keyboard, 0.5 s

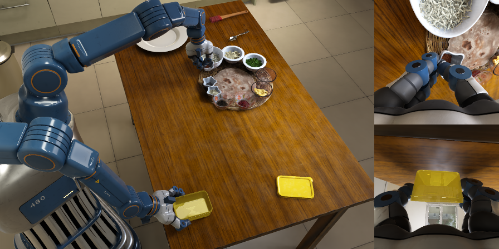R -14 1066 482, 69 69 21, -30 0 95, 70, tips 0 -46 116, 15 46 118, -15 48 118. L 69 994 1103, 18 98 -1, 98 -18 -7, 0, tips 0 8 116, 16 -5 118, -16 -6 119. Camera 1851, 0 79 62, 100 -1 0

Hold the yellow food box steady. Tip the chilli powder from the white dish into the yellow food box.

R> x15 L> a1 r4 s2 thumb 0 -1 -1 middle 1 1 -1
